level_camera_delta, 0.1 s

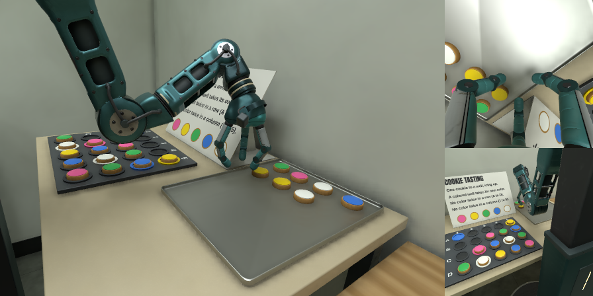R 59 236 591, 0 100 0, -78 0 62, 53, tips 0 -35 152, 30 18 152, -30 17 152. Base. Camera 296, 2 33 94, 100 -5 0

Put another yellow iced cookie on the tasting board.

R537505522500504499499t500500500i501500501m500500500 B500500500
